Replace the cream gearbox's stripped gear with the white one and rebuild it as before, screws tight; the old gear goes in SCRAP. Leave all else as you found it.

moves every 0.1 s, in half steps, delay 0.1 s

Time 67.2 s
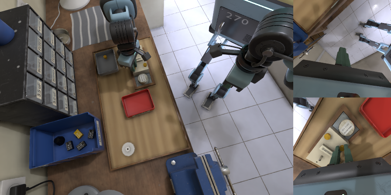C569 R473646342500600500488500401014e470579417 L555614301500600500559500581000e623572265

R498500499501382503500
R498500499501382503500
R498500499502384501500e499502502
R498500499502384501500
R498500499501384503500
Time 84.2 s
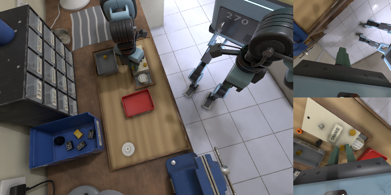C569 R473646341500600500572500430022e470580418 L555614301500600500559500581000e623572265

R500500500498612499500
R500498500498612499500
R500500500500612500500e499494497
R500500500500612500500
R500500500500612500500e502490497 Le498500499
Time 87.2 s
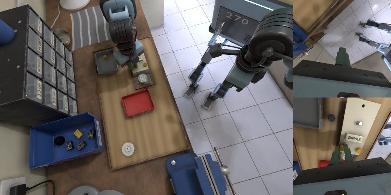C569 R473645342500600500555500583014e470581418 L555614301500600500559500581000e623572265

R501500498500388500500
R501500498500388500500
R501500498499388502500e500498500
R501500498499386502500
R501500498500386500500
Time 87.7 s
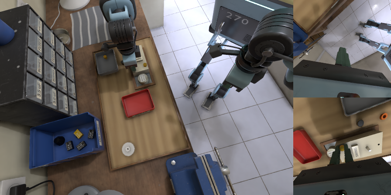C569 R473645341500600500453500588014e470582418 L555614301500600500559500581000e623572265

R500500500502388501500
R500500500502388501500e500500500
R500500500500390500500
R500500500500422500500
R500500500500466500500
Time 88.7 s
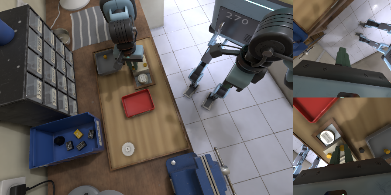C569 R473645341500600500410500543024e470583418 L555614301500600500559500581000e623572265

R500500500498612499500
R500500500498612499500e501496503
R500502500498612499500
R500500500498612499500
R500500500501614498500e500496500
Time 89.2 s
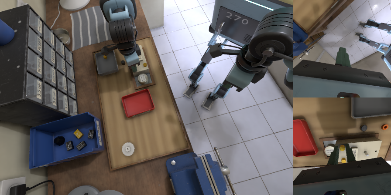C569 R473646341500600499483501599022e470582418 L555614301500600500559500581000e623572265

R500500500501614498500
R500500500498612499500e501492498
R500498500498612499500
R500500500500612500500
R500502500500612500500
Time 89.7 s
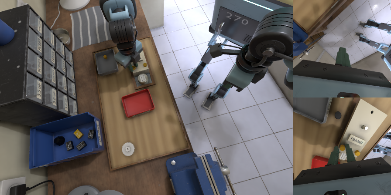C569 R473645341500600500585500553022e470581418 L555614301500600500559500581000e623572265

R500500500498612499500e501492503
R500500500498614499500
R500498500500612500500
R500500500500612500500
R500500500498614499500e500490500
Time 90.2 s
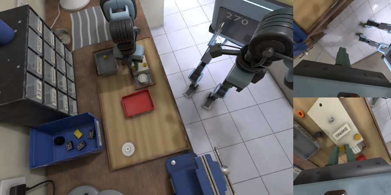C569 R473645341499600500587501451022e470580418 L555614301500600500559500581000e623572265

R500500500498602499500
R500500500500560500500
hold
R500500500500502500500
hold
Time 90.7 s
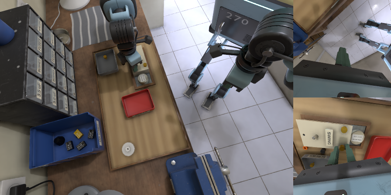C569 R473646341499600500554501416022e470579417 L555614301500600500559500581000e623572265

R500500500500488500490
R500500500500448500500
R500500500500408500500
R500500500502390501496e499502497
R500500500502388501500
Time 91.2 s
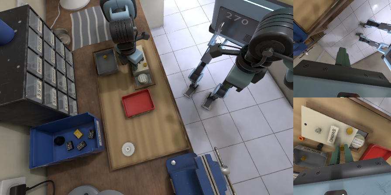C569 R473645341500600500592500460014e470580418 L555614301500600500559500581000e623572265

R500500500500388500500
R500500500500388500500e499502504
R500500500501386503500
R500500500501386503500
R500500500502388501500e499502497
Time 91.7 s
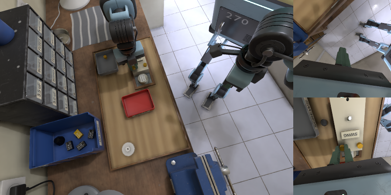C569 R473645341500600500585500553014e470581418 L555614301500600500559500581000e623572265

R500500500500388500500
R498500499500388500500
R498500499499388502500e500502500
R498500499499386502500
R498500499501386503500
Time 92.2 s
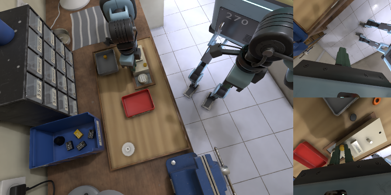C569 R473645342501600500484500599014e470582418 L555613301500600500559500581000e623572265

R498500499501388503500e499502497
R500500500500388500500
R500500500500388500500
R498500499501388503500e500500500
R500500500501402503500
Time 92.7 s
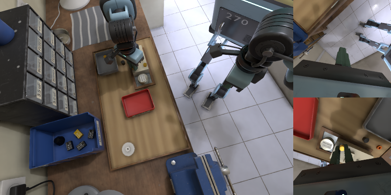C569 R473645342501600500410501543014e470583418 L555614301500600500559500581000e623572265

R500496500500444500500
R500496500
R500496500500498500500
hold
hold
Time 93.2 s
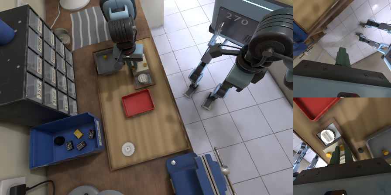C569 R473645342500600500400500509014e470583418 L555614301500600500559500581000e623572265

hold
R500476500500536500500
R494456501500574500500
R474460509500594500500e502480511
R452476521499602497500e501484520
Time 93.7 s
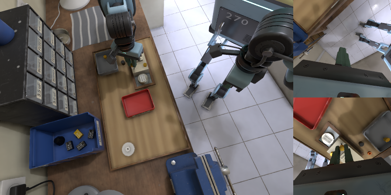C569 R471638342500600500415500552014e470580419 L555614301500600500559500581000e623572265

R439488529499606497500
R435498531498608499500
R435500528500608500500
R436500527500606500500
R436502527500606500500e499500512
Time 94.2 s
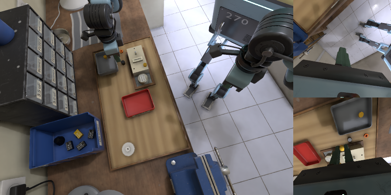C569 R451637351501600500510500599014e470581425 L555614301500600500559500581000e623572265

R435504528500606500500e501498513
R438512528500606500500e500500507
R443524527500606500500e499506504
R456540519499606502500e499512504
R471556511499600502500e499516502
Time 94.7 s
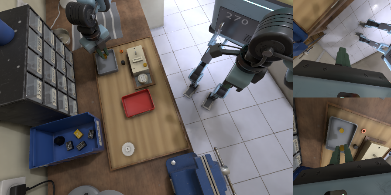C569 R437642357500600500585500552014e470582427 L555614301500600500559500581000e623572265

R487560505500566500500
R497556501500526500500
R500536500500506500500
hold
hold
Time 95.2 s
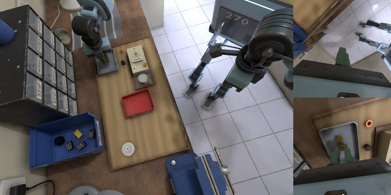C569 R436653358500600500597500524014e470586426 L555614301500600500559500581000e623572265

hold
hold
R500504500
R500510500500502500500
R500510500
R500500500500500500500
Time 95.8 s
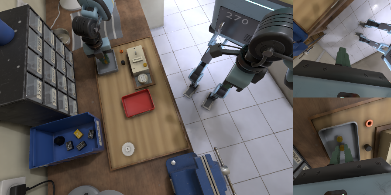C569 R436654358500600500597500523014e470586426 L555614301500600500559500581000e623572265

hold
hold
hold
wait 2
R500500500500500500510
hold
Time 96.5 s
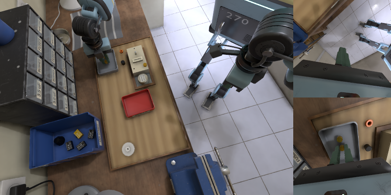C569 R436654358500600500597500524021e470586426 L555614301500600500559500581000e623572265

hold
hold
R500496500500502500500
R500474500500516500500
R503452499500536500500
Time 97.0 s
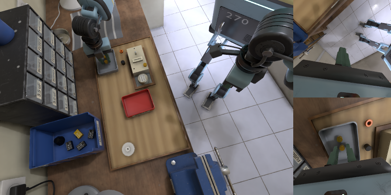C569 R436650358500600500599500515024e470585426 L555614301500600500559500581000e623572265

R518444495498564499500
R536448490498588499500
R549462488500594500500
R561480485501592498500e501484506
R566492484499592497500e502486501
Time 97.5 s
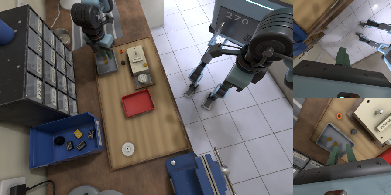C569 R446640355500600500584500446024e471581428 L555614301500600500559500581000e623572265

R564498483498592499500e501492498
R564502483500592500500e499494494
R566502484501592498500e500490493 Le498500499
R566500484499590497500e501490491
R566500482498590499500e501490488
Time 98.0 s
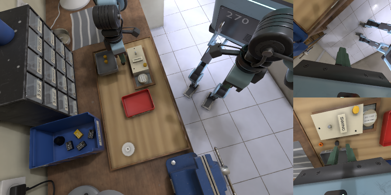C569 R464640351500600500513500401024e471578427 L555614301500600500559500581000e623572265

R566500482498592499500e501490481
R564502483498592499500e501490481
R566506484499592497500e501488477
R562512484499592497500
R553522485501586498500
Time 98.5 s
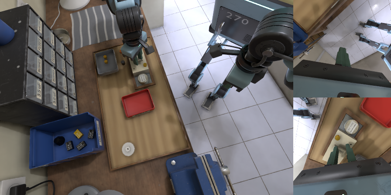C569 R484642346500600500427500432024e471575421 L555614301500600500559500581000e623572265

R532528492500554500500
R511526498498520499500
R500516500
hold
hold
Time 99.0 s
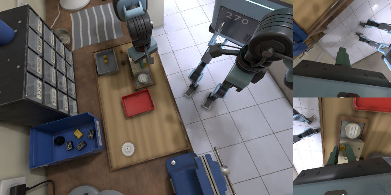C569 R486646345500600500417500444024e471577419 L555614301500600500559500581000e623572265

hold
R497498501
R494498501
hold
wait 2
R500500500502500501475
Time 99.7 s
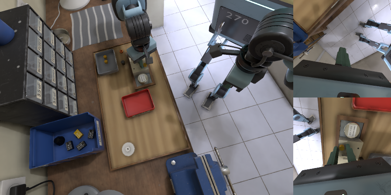C569 R486646345500600500417500444024e471577419 L555614301500600500559500581000e623572265

hold
hold
hold
R500500500500474500500
R500500500500428500500
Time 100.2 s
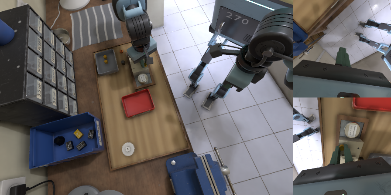C569 R486646345500600501427500432013e471577419 L555614301500600500559500581000e623572265

R500500500500394500500e501500503
R500500500500384500500
R500500500501384503500
R500500500501384503500e500504500
R500500500500384500500
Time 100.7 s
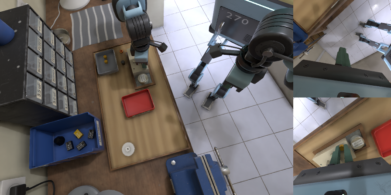C569 R486646345500600500515500401013e471578419 L555614301500600500559500581000e623572265

R501500503500384500500
R501500503502384501500e498502503
R499500502502382501500
R499500502502382501500
R499500502501384503500e499498502
